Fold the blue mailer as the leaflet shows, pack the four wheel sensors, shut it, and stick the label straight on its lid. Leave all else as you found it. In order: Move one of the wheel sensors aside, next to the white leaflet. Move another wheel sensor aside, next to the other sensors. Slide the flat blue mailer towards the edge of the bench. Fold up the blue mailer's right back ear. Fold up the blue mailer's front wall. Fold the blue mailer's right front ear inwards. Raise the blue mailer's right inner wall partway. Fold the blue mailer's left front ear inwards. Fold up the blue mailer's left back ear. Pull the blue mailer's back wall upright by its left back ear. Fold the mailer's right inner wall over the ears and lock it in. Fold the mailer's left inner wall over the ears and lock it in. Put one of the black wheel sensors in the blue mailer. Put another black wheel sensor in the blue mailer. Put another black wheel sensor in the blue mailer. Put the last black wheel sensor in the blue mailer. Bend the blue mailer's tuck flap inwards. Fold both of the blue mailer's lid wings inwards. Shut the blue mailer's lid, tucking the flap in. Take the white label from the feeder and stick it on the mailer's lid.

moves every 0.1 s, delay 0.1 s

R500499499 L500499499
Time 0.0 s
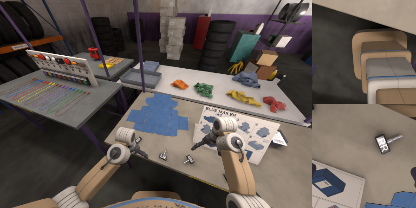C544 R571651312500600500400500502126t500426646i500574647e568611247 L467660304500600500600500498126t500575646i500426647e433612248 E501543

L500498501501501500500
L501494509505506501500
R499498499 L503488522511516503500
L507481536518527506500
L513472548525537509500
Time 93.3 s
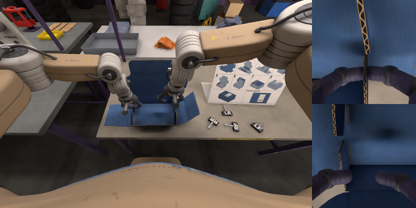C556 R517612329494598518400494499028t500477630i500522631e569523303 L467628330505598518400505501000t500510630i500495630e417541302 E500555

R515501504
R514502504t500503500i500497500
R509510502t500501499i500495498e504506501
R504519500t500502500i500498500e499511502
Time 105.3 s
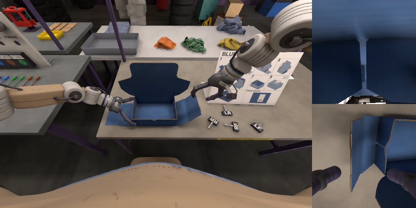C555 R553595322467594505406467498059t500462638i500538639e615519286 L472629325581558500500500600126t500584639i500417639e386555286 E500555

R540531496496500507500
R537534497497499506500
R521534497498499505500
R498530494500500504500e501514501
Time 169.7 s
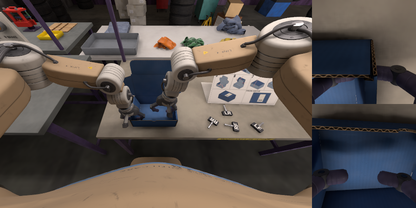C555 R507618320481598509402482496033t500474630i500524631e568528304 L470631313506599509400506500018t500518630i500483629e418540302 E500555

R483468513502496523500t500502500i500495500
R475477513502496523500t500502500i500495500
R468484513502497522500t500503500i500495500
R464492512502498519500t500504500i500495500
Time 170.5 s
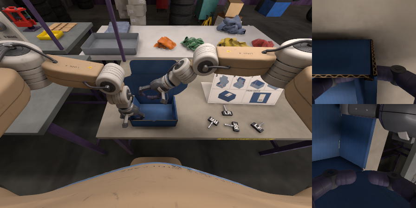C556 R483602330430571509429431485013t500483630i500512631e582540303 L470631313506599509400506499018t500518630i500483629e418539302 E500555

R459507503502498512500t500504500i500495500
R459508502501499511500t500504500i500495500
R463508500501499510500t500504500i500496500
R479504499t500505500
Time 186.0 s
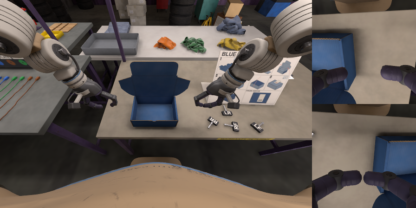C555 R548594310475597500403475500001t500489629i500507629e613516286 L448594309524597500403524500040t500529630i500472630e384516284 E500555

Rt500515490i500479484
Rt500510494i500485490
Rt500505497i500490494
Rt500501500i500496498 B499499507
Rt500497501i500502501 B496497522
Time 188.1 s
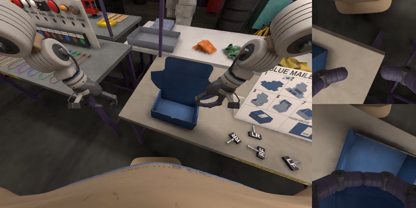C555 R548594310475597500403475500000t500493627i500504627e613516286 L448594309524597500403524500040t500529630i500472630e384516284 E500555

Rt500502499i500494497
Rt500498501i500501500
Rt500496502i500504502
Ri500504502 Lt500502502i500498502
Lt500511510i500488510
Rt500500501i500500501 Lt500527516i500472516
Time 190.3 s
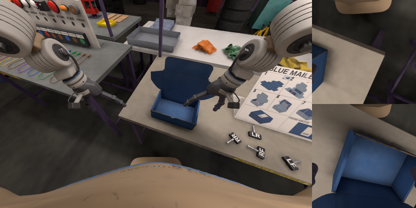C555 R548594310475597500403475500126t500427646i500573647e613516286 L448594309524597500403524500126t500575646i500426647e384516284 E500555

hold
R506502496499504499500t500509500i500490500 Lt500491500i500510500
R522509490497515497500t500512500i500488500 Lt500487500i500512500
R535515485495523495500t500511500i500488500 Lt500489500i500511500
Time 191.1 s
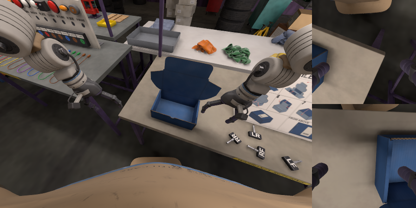C555 R568603302484599500410486540094t500443647i500553647e623520279 L448594309524597500403524500095t500557646i500446647e384516284 E500555

R540518483497523495500t500507500i500495500 Lt500493500i500511500
R540518483498522494500t500508500i500495500 Lt500493500i500511500
R540518483498522494500t500508500i500496500 Lt500492500i500511500
R540518482498524494500t500499500i500496500 Lt500492500i500512500
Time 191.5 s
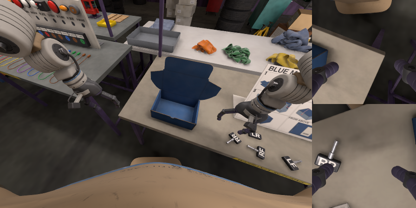C555 R585611296492600500427494568077t500451646i500545647e631525269 L448594309524597500403524500074t500549646i500458647e384516284 E500555

R540517483499526494500t500507500i500482498 Lt500492500i500512500
R533515485499523494500t500502500i500499500 Lt500493500i500512500
R519508491500514496500t500503500 Lt500489500i500506500
Lt500488500i500506500
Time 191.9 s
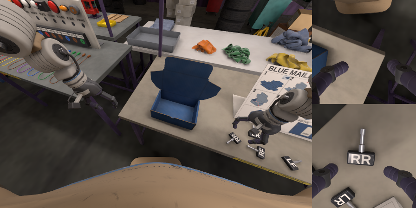C555 R600619289499600500454500589064t500456646i500537646e638531258 L447594309524597500403524500050t500539646i500472647e384516284 E500555

Rt500501500i500504500 Lt500488500
Lt500498499i500506498
Lt500490497i500518494
Lt500496499i500504499
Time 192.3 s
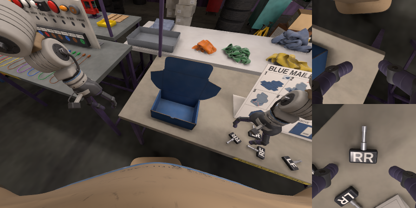C555 R601619289500600500455500589069t500456646i500542647e638532257 L448594309524597500403524500033t500528646i500478646e384516284 E500555

R498498499 Lt500489498i500511497
L498499499t500501502i500491503
hold
Lt500504501
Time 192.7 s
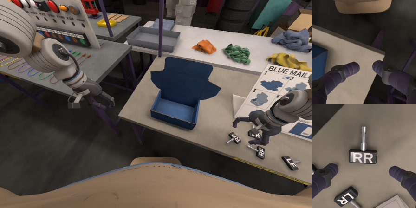C555 R601619289500600500455500589069t500456646i500543647e638532257 L447594309524597500403524500021t500521645i500484645e384516284 E500555

Lt500501500
R499500499
R499512499
R500527499
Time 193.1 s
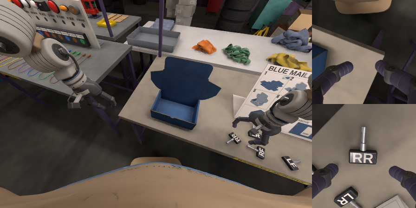C555 R600619290500600500455500589069t500456646i500543647e638532257 L447594309524597500403524500029t500523646i500477647e384516284 E500555

R500528500e496507509
R500520499
R499514499
R499513499t500503500i500496500
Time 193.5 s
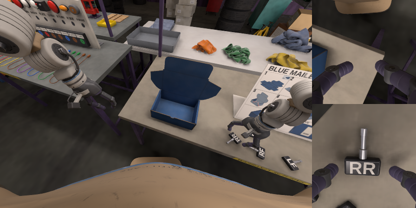C555 R601630289500600500455500589069t500457646i500543647e637534260 L447594309524597500403524500029t500523646i500477647e384516284 E500555

R499508499t500512500i500488500
R500502499t500512500i500488500
Rt500507500i500493500
Rt500503499i500494499
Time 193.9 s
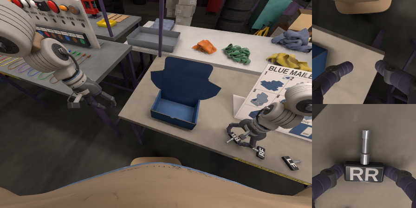C555 R601634289500600500455500589053t500466646i500535647e636536261 L447594309524597500403524500029t500523646i500477647e384516284 E500555

Rt500508498i500486497
Rt500513497i500479495
hold
Rt500515497i500479495
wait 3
R499487500
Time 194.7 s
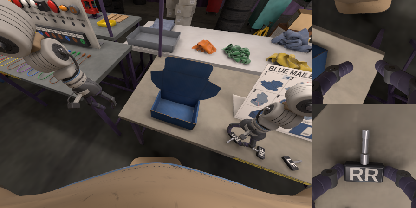C555 R601634289500600500455500589050t500466646i500533646e637536261 L447594309524597500403524500029t500523646i500477647e384516284 E500555

R495475502500498500500
R479471511500491501500
R462471522499484503500
R452473526499482503500e472480544
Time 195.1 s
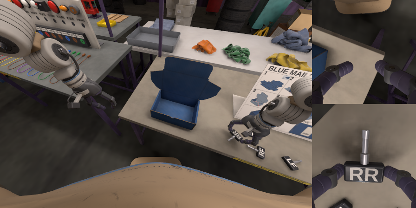C555 R597626292499600501450499587050t500466646i500533646e635533263 L447594309524597500403524500029t500523646i500477647e383516284 E500555

R448474527500482503500e467478544 L499499499
R449476525501483502500
R447477525501483501500
R447482525501484501500
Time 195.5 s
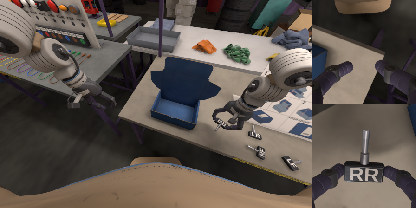C555 R576615303496600500430497571050t500466646i500533646e622524280 L447594309524597500403524500029t500523646i500477647e384516283 E500555

R446485526501484500500
R445489527501484499500e443489531
R445494528501484498500
R447503528501484498500
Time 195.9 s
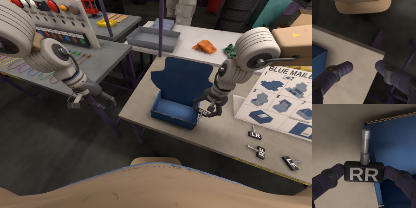C555 R553609314497600499415498552050t500466646i500533646e601519295 L447594309524597500403524500029t500523646i500477647e384516283 E500555

R451511526501485498500
R471524516502490499500
R490535506
R502539500
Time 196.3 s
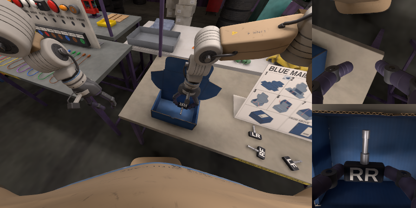C556 R535615325500600499406501534050t500466646i500533646e578522302 L448594309524597500403524500029t500523646i500477647e384516283 E500555

R503539499e494525503
R501531499
R501519499t500511498i500484497
R502510498t500504499i500494499
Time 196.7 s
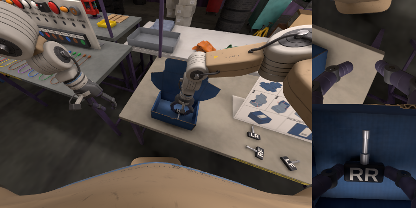C556 R534632325500600500406500534050t500466646i500533646e575534304 L447596309524597500403524500029t500523646i500477647e384517284 E500555

R501501499500500500500t500499500i500501500
Rt500497500i500503500
Rt500495500i500505500
Rt500494500i500506500
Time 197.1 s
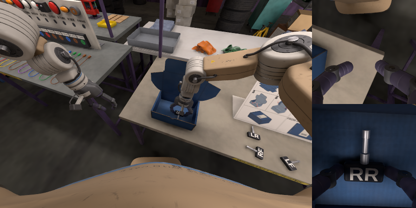C556 R534635325500600500406500534054t500464646i500535647e575536304 L447596309524597500403524500029t500523646i500477647e384517284 E500555

Rt500496500i500504500
hold
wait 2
R501495499
R501476499
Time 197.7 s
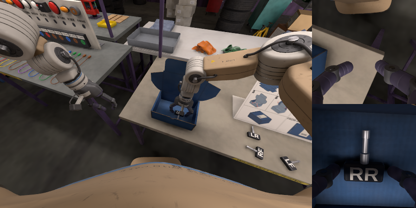C556 R534635325500600500406500534064t500459646i500540647e575536304 L447596309524597500403524500029t500523646i500477647e384517284 E500555

R502455498t500497500i500503500
R505447496
R512451493501500501500t500498500e518466491
R532468485503501502500
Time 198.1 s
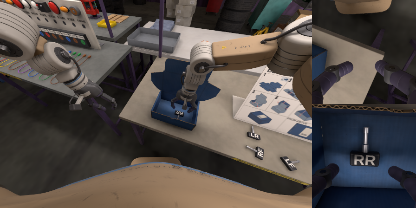C556 R535620325500600500406500534068t500457646i500542647e579527303 L447596309524597500403524500029t500523646i500477647e384517284 E500555

R552484476504501503500
R561491473505501504500
R564495472506501505500
R563495472506501505500
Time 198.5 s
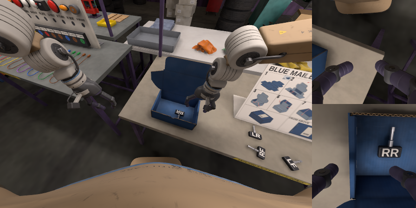C556 R553609317495600507406493534069t500457646i500543647e602518294 L448594309524597500403524500029t500523646i500477647e384516283 E500555

R562496472507501505500e567512439
R562498474507502504500e559516430
R562500475507503503500
R562505476507503501500
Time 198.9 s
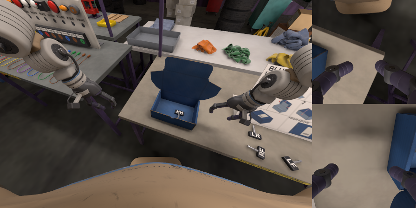C555 R579608307488598518408482535069t500457646i500543647e631523269 L447594309524597500403524500029t500523646i500477647e383516283 E500555

R561510478506503498500
R561515479503504492500
R558518480499504487500
R557519479497503485500
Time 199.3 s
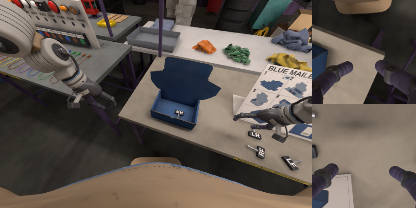C555 R605612298491596526409481537069t500457646i500543647e642537238 L447594309524597500403524500029t500523646i500477647e383516284 E500555

R554517478496502485500
R534509485497501490500
R514502493
hold
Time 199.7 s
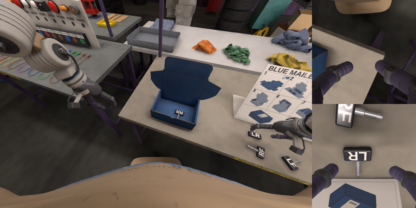C555 R626619290508597523408498539070t500457646i500543647e642542228 L447594309524597500403524500029t500523646i500477647e383516284 E500555

hold
hold
hold
R501515502500498500500
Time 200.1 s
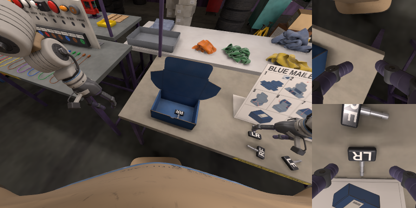C555 R627619290509597522408500539070t500457646i500543647e643541228 L447594309524597500403524500029t500523646i500477647e384516284 E500555

R503529504500497500500
R504528503
R502519502501499499500
R501514502
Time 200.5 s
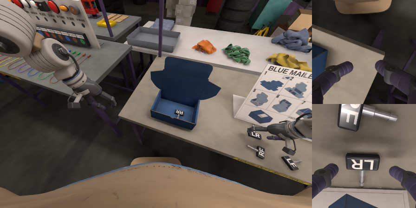C555 R628628291509597522407500537070t500457646i500543647e643541231 L447594309524597500403524500029t500523646i500477647e383516284 E500555

R500512502t500506500i500494500
Rt500512500i500488500
R500501499t500512500i500488500
Rt500501500i500498500
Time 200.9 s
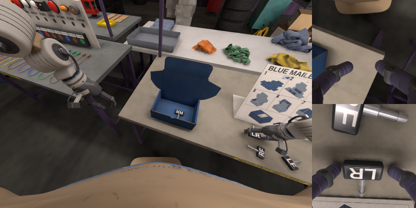C555 R628634292509597522407500537059t500462646i500538647e643541233 L447594309524597500403524500029t500523646i500477647e383516284 E500555

Rt500503499i500493499
Rt500509498i500485497
Rt500514497i500480495
hold
Rt500515497i500480495
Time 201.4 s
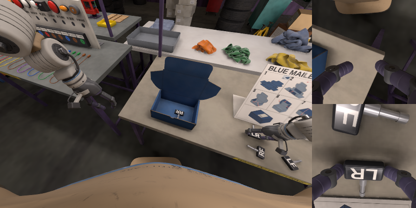C555 R628634292509597523407500537050t500466646i500533646e643541233 L447594309524597500403524500029t500523646i500477647e383516284 E500555

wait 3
R498487500
R493476502
R474479509499500500500
R453487517497499499500
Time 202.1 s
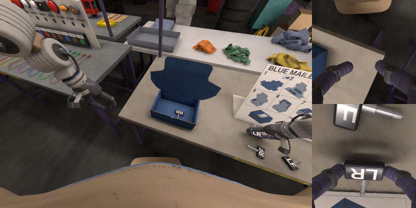C555 R627629293509597523407500537050t500466646i500533646e642541232 L447594309524597500403524500029t500523646i500477647e383516284 E500555

R442486520497499499500
R440482517497499500500
R440479513497500500500
R440478512497500501500e463477565
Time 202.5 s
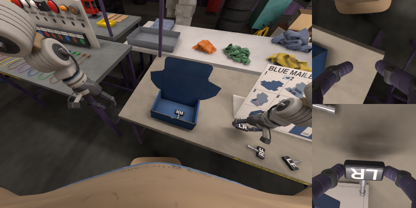C555 R606623300510598519406502535050t500466646i500533646e638534257 L447594309524597500403524500029t500523646i500477647e384516284 E500555

R441478511497500501500e456469558
R440479512497500502500e449466551
R441481511497500502500e448474541
R441483511496500502500e447477534
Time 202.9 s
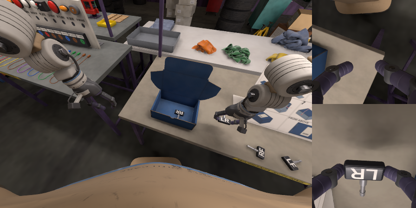C555 R581615305509598515406503535050t500467646i500533646e619522283 L447594309524597500403524500029t500523646i500477647e384516284 E500555

R440486512496500502500e446478528
R439488513496500503500e446487523
R440492513496499503500e450495518
R441495513496499503500
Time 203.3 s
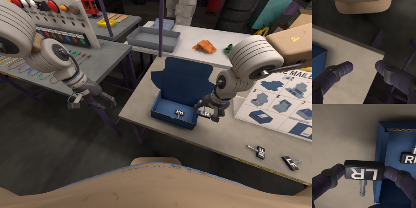C555 R555609310507599509406503535050t500466646i500533646e596513295 L447594309524597500403524500029t500523646i500477647e384516283 E500555

R440499514496499503500
R440502515497500504500
R442507515497500504500
R447512515497500503500
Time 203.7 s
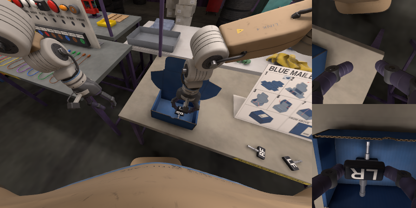C556 R529609316503600503406502534050t500466646i500533646e574515301 L447594309524597500403524500029t500523646i500477647e384516283 E500555

R466524510
R488535504
R502540500
R504538499501499501500
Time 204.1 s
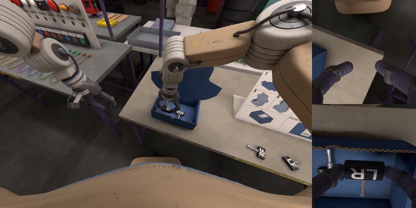C556 R514619321501600499406501534050t500467646i500533646e559525302 L448594309524597500403524500029t500523646i500477647e385516283 E500555

R503530499
R501519499501500501500t500511498i500484497
R501509499t500504499i500495499
Rt500499500i500501500
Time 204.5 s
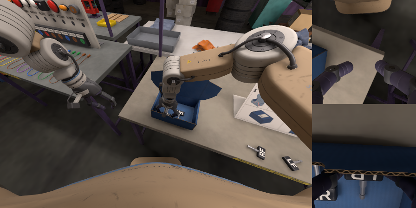C556 R514632320500600500406500534050t500466646i500533646e557534303 L447594309524597500403524500029t500523646i500477647e384516283 E500555

Rt500497500i500503500
Rt500495500i500504500
Rt500494500i500505500
Rt500496500
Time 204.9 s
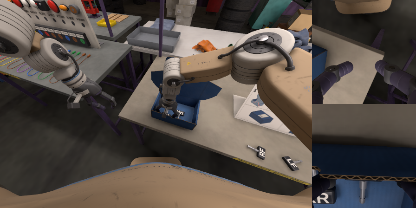C556 R514633321500600500406500534057t500463646i500537646e558535303 L448594309524597500403524500029t500523646i500477647e384516283 E500555

Ri500502500
hold
hold
R501495499
R501476499
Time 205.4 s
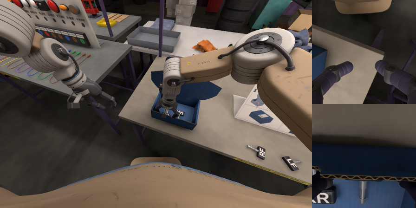C556 R514633321500600500406500534064t500459646i500540646e558534303 L448594309524597500403524500029t500523646i500477647e384516283 E500555

R502456498t500497500i500503500
R505447497500501500500e509464497
R510452494500503500500
R529469485500508501500
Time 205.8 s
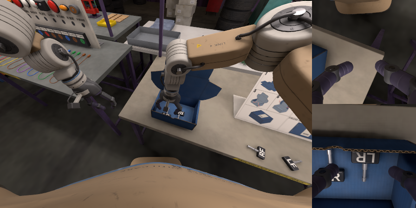C556 R515616320500600501406499535068t500457646i500542646e561525302 L448594309524597500403524500029t500523646i500477647e384517283 E500555

R549487474500513503500
R559495470501516504500e568498493
R559497470501517504500e566499486
R560497469500520504500e567502479
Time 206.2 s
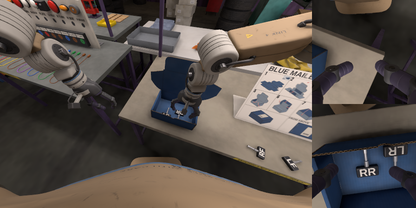C556 R535610310495600503415494552069t500457646i500543646e582519301 L448594309524597500403524500029t500523646i500477647e384516283 E500555

R559498470500521504500e565505472
R561498471500524505500e567508461
R561499472499526505500e570510450
R562499474498530506500e567514437
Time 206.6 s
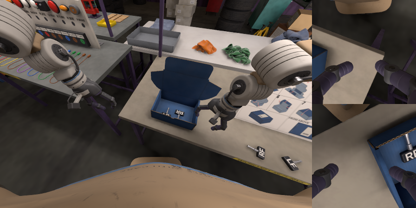C555 R560609299489599507436488576069t500457646i500543646e612520289 L447594309524597500403524500029t500523646i500477647e384516283 E500555

R561500475498534507500
R560502478497539508500
R558505480496542509500
R558508480495543508500
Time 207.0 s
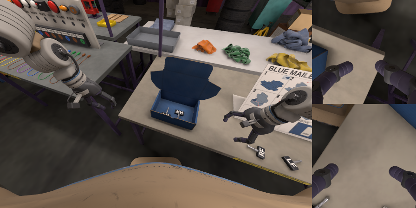C555 R585610290482598511484486598069t500457646i500543646e638529257 L447594309524597500403524500029t500523646i500477647e383516284 E500555

R558511478494542507500
R556513475494536505500e499520437
R556514471494531503500e495504446
R555513468495525501500e493491455
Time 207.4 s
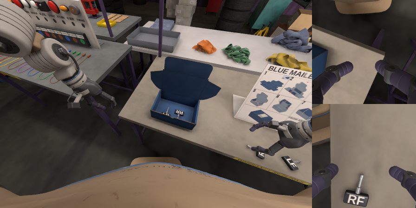C555 R608615281478597514540495591069t500457646i500543646e642542225 L447594309524597500403524500029t500523646i500477647e383517284 E500555

R552511468496520500500e491483463
R533505479498511499500e496486480
R513501492
hold
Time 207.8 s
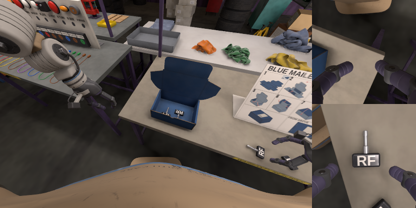C555 R626619271480597515561500579069t500457646i500543646e639537209 L447594310524597500403524500029t500523646i500477647e383517284 E500555

hold
R498498499
hold
R499507501500498500500
